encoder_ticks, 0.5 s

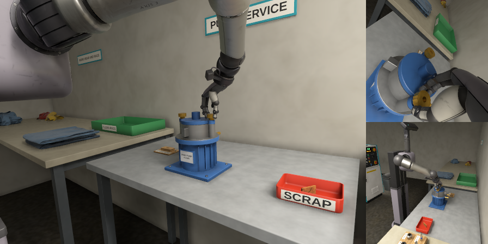R joints 119 61 42 97 137 44 117, 487 -205 200, -1 -2 -100, 35 94 -2, 22, tips 11 21 104, 20 55 105, 6 56 105, -9 36 47. Torso joints 823. Base. Camera -114 -596 292, 75 64 -15, 64 -76 -5
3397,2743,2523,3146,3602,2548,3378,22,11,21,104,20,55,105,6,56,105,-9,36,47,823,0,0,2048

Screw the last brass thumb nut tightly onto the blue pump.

3482,2766,2433,3237,3474,2409,3660,7,14,38,99,19,49,103,5,47,102,-9,36,47,823,0,0,2048
